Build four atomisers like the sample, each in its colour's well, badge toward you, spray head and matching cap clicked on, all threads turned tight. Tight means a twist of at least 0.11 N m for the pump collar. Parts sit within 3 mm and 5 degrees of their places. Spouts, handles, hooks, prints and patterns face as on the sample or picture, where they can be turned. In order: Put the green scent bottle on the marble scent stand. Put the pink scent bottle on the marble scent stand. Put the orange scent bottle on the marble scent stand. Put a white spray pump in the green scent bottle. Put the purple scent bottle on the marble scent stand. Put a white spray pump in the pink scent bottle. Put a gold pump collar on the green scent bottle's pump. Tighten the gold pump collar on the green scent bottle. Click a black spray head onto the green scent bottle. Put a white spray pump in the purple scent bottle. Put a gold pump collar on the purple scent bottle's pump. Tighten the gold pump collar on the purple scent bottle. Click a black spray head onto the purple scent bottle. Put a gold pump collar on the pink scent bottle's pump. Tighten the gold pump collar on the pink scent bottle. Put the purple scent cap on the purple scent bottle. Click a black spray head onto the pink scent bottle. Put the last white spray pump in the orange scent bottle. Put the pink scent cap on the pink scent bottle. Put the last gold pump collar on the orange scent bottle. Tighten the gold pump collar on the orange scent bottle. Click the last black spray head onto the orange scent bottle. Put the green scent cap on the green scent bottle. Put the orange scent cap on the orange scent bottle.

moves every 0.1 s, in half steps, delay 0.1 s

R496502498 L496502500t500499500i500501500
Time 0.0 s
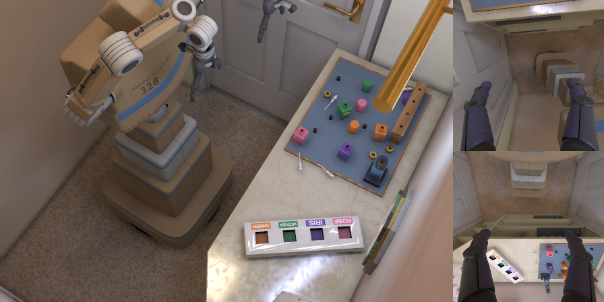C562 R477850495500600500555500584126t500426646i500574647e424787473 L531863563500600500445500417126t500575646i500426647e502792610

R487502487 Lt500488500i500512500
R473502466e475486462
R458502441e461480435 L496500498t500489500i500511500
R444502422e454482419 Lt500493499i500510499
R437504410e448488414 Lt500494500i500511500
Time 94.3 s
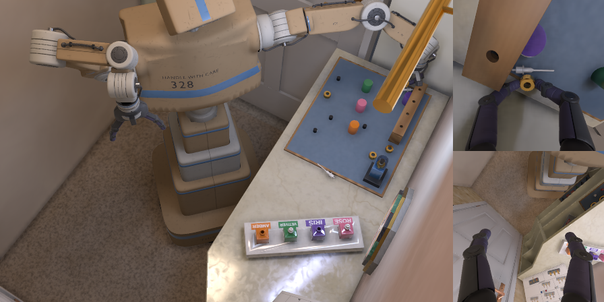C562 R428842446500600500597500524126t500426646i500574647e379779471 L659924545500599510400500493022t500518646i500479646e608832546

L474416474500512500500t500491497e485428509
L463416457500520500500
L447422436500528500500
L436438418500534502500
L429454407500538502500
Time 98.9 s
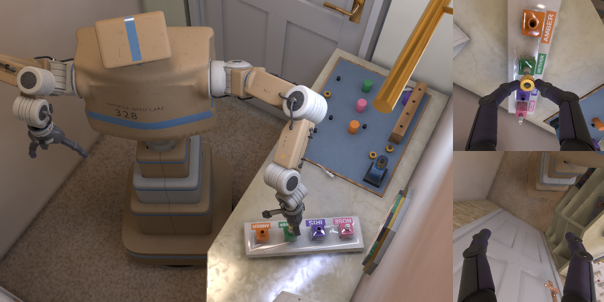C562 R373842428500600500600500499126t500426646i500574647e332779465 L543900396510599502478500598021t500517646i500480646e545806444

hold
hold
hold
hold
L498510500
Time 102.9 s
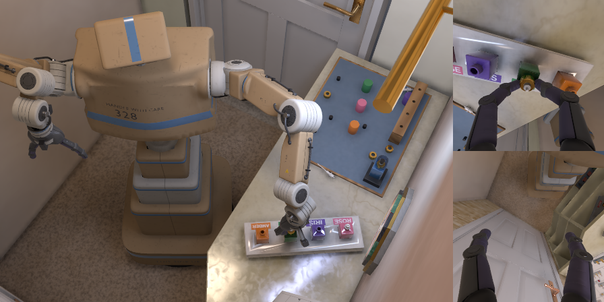C562 R373842428500600500600500499126t500426646i500574647e332779465 L542911395498600509403500475021t500517646i500480646e542811438

L498504506500604500500
L498504504500582500500e484488495
L500502504500548500500
L500502504500518500500
hold
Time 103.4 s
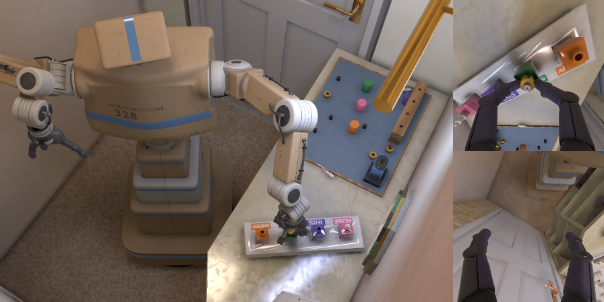C562 R373842428500600500600500499126t500426646i500574647e332778465 L542911396504600508411500545021t500517646i500480646e539808437

hold
L500502502500496500500t500494498i500510497
L500502502500488500500t500498499i500504499
L500504502500462500500t500501500i500499500
L498504502498432500500t500503500i500497500
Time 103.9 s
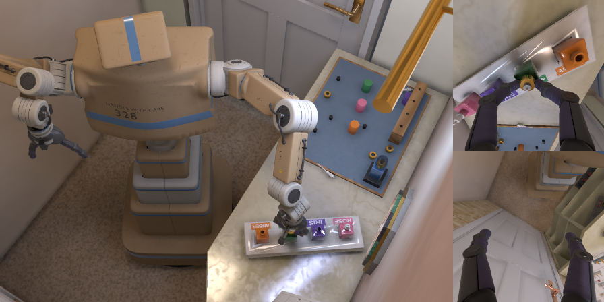C562 R373842428500600500600500499126t500426646i500574647e332778465 L542911396504600509408500539022t500518646i500479646e539808437

L500502500498406500500t500504500i500496500
L500500500500390500500i500497500
L500500502500384500500t500505500e527526508
L500502502500384500500i500501500
L502502502500382500500i500501500
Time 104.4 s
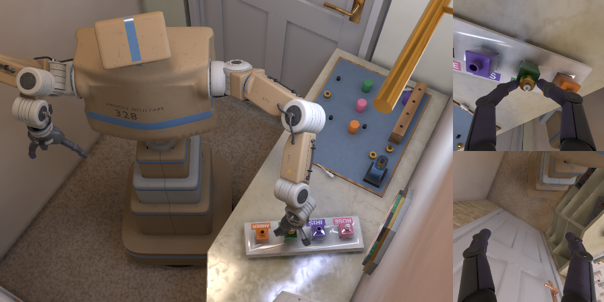C562 R373843428500600500600500499126t500426646i500574647e332778465 L542911395496600508413500450032t500523646i500475646e545813439

L500500500500380500500
L500500500500380500500
L500502502500382500500i500499500
L500502504500380500500
L500500504500380500500e515502517
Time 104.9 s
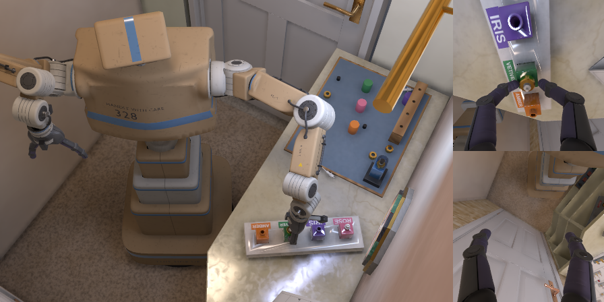C562 R373842428500600500600500499126t500426646i500574647e332779465 L542911395491600500505500400033t500525646i500476646e553818445

L500500504500382500500
L500500504500382500500e507494512
L500502504500382500500
L498502504500380500500e498494500
L498502504500382500500
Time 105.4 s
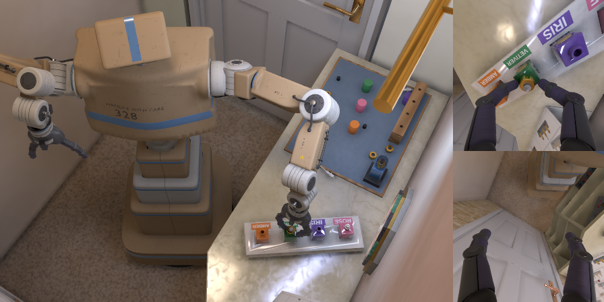C562 R373842428500600500600500499126t500426646i500574647e332779465 L543911395496600491591500458033t500525646i500475646e557819449

L498500502500380500500
L498500504500382500500e485488487
L496500504500384500500
L496500504500380500500
L496502502500380500500e480498479
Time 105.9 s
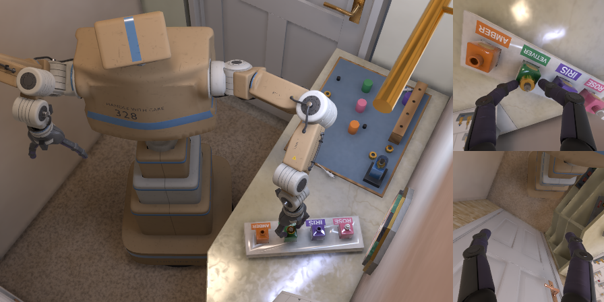C562 R373842428500600500600500499126t500426646i500574647e332779465 L542911396506600493579500561033t500525646i500475646e555817447

L498502502498380500500
L498500502500382500500
L498500502500398500500e478494480
L496500502500418500500
L498500502498452500500
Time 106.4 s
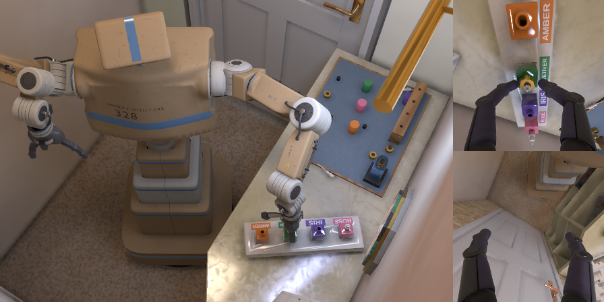C562 R373842428500600500600500499126t500426646i500574647e332779465 L542911396510600501490500599033t500525646i500475646e550818442

L500502502500482500500
hold
hold
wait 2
L498500502
L496500502
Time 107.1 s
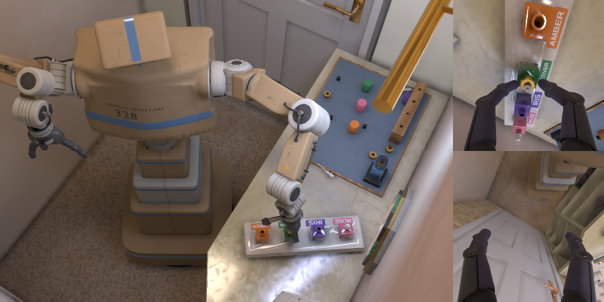C562 R373842428500600500600500499126t500426646i500574647e332778465 L542911396509600502476500597033t500525646i500475646e549818441

hold
hold
hold
L502502502497502510500t500495500i500504500
L502502500495506518500
L502500500495504514500t500495500
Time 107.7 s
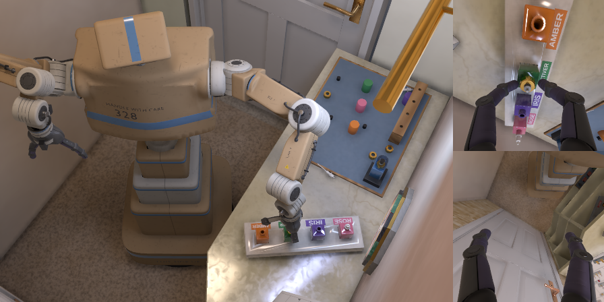C562 R373843428500600500600500499126t500426646i500574647e332778465 L542911396507600502476500597032t500524646i500476646e550818442

L500500502t500495500i500504500
Lt500495500i500504500
L498500502500506500500t500500499
L498502502500534500500t500494497i500508497
L500502502500566500500t500487495i500518493
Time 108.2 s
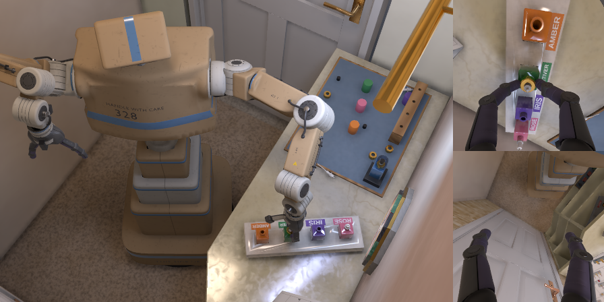C562 R373842428500600500600500499126t500426646i500574647e332778465 L542911396500600499479501598023t500519647i500479647e553818444

L500500502500594500500t500481492i500524489
L498500502500612500500t500482493i500523490
L498500502500620498500i500524490
L498500502500618498500
L498500502500618500500
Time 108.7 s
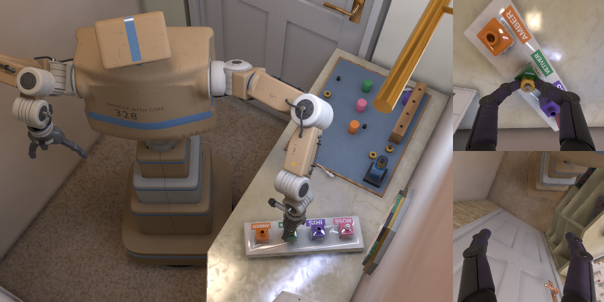C562 R373842428500600500600500499126t500426646i500574647e332778465 L542911396500600500560500580020t500517645i500481646e550815444

L498502502500618500500
L498500502500618500500
L498500502500620500500
L498502502500620500500
L498502502500620498500e492494497
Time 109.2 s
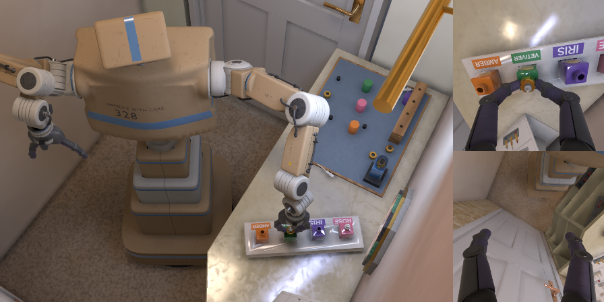C562 R373842428500600500600500499126t500426646i500574647e332778465 L542911396500600500599500484020t500517645i500481646e547810443

L498500502500616498500e498500498
L500500502500616500500e498500498
L500502502500620500500e498500498
L500502502500620500500e496500496
L498500502500620500500e496498498
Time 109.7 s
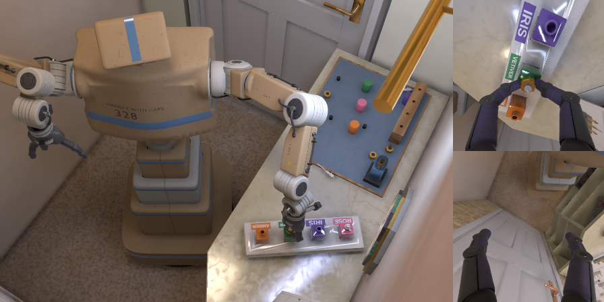C562 R373842428500600500600500499126t500426646i500574647e332779465 L542912395500600500532500405020t500517645i500481646e546809442

L498500502500618500500e500502500
L498500502500618500500
L500502502500618500500e496496498
L498500502500620500500e502502500
L498500502500620500500
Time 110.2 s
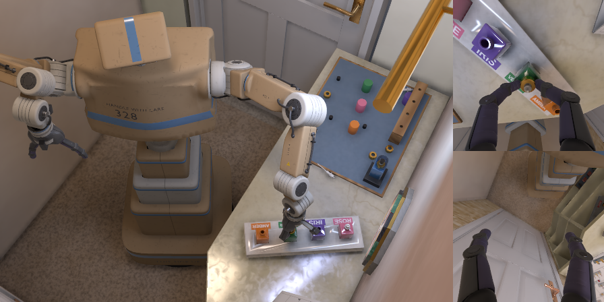C562 R373842428500600500600500499126t500426646i500574647e332779465 L542912395500600500430500428020t500517645i500481646e545809442

L500500502498618500500e498498500
L498500504498616500500
L498500504500602500500
L500500502500582500500e487492493
L500500502500550500500
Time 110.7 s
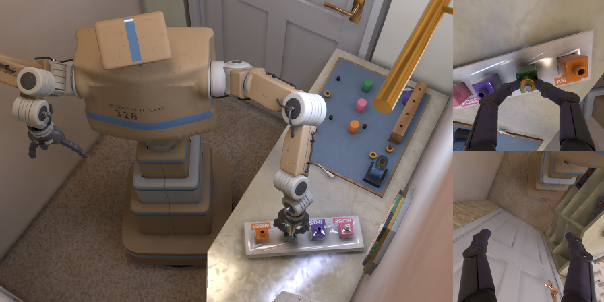C562 R373842428500600500600500499126t500426646i500574647e332779465 L542912396500600500403500525020t500517645i500481646e544808442

hold
L498500502
hold
Lt500487496i500519493
L500500502500498500500t500496499i500507498
